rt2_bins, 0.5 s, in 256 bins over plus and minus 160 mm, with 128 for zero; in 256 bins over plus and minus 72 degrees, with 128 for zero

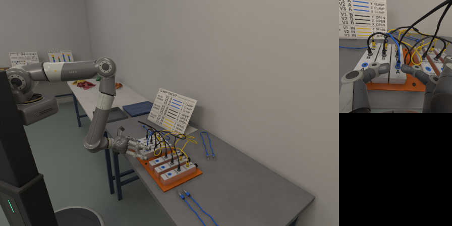R 339 -463 966, 75 -58 -32, -59 -80 5, 25, tips 0 -25 158, 30 122 159, 0 23 160, -30 122 159. Base. Camera -526 -967 1619, 86 32 -41, 36 -93 3

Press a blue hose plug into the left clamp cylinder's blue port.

0 165 188 147 160 147 118 213 128 129 127 128 129 128 128 128 128 128 128 128 128 128 128
